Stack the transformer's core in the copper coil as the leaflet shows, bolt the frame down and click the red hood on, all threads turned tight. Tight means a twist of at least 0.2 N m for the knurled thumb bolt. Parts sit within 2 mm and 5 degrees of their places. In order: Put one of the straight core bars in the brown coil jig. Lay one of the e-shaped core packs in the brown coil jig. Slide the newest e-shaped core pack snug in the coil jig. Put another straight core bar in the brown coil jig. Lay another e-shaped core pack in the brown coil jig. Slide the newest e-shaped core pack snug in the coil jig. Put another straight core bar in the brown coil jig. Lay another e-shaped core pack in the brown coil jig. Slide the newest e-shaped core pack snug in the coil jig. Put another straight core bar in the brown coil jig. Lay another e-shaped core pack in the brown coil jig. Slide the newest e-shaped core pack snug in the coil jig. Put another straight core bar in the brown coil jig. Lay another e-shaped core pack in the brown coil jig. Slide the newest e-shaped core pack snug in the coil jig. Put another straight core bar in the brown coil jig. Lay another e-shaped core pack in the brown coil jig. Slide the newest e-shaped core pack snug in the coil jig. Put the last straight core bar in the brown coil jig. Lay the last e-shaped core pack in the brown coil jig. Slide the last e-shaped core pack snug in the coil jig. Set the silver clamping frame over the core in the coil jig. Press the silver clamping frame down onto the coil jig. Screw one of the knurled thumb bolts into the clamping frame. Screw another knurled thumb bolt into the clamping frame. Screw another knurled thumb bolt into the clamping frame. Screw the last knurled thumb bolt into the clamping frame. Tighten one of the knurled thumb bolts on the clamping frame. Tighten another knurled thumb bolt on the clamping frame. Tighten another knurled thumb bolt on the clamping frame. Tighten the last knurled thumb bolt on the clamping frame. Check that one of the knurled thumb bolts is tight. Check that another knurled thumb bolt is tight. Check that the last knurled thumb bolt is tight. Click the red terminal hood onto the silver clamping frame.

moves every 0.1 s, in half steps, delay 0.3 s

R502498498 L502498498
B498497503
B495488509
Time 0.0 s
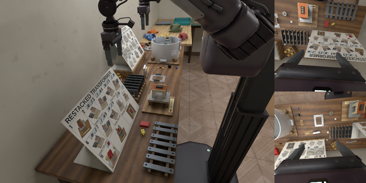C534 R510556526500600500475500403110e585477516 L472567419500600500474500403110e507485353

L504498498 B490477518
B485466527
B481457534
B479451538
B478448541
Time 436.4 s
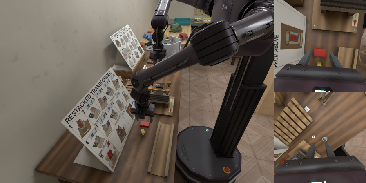C534 R529617491500600499573500568034e552508548 L502645398506597525597500474062e549530350

R517510542500456500500
hold
hold
R501500496
hold
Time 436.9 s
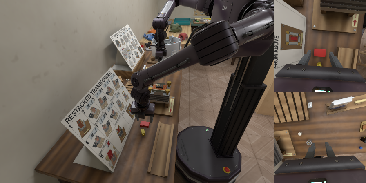C534 R534621507500600499526501597034e566519564 L503645399506597525597500474062e549530350

hold
L504498501
R504498499
hold
hold
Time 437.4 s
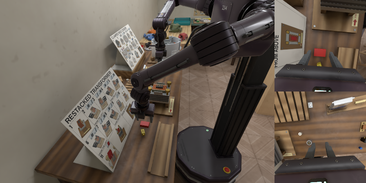C534 R534622506500600500526500596034e565518564 L503645398507597525597500474062e549530350

hold
L500512498
L500524498
L502528500
L502524500
L502518498
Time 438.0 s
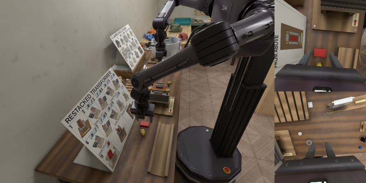C534 R534622506500600500526500596034e565518564 L502646398506597525597500474062e549531350

L502512498
hold
L502500500
hold
hold
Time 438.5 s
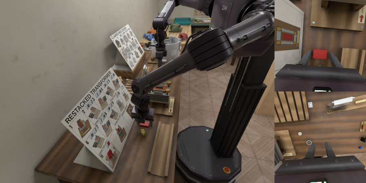C534 R534622506500600500526500596034e565518564 L502652398507597525597500474062e548535352

hold
hold
hold
L502498498
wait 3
L500498498500500500460
L500498498500500500460
L502498500500500500460
hold
L502498500500500500460
L502498498500500500490
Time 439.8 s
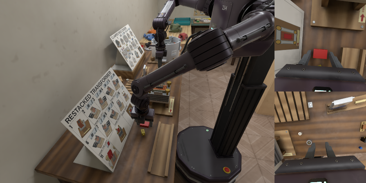C534 R534622506500600500526500596034e565518564 L502653398507597525597500475058e548535352

L502498498500500500490
L502498500500500500490
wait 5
L506454503
L508408512
L515394529
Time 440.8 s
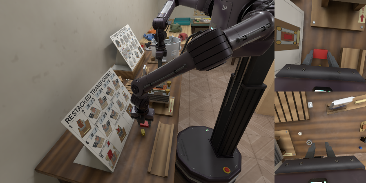C534 R534622506500600500526500596034e565518564 L502652398507597525597500474046e548535352

L526404547
L528408556
L526408558502500500500
L526408556e504454503
L532414557
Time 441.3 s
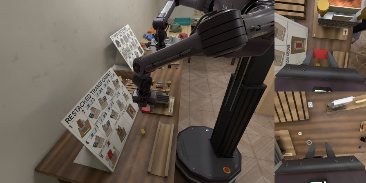C534 R534621506500600500526500596034e565518564 L506630406506597525597500475046e551524347

L547438566504502501500
L562468572506502501500
L564488581506500501500
L558500582508500501500
L541520556513500504500
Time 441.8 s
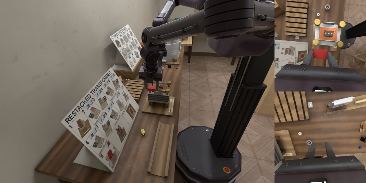C534 R534622506500600500526500596034e565518564 L515609423505596527597502474046e552513347

L522536524517500505500
L510528502513500504500
hold
hold
L502498500
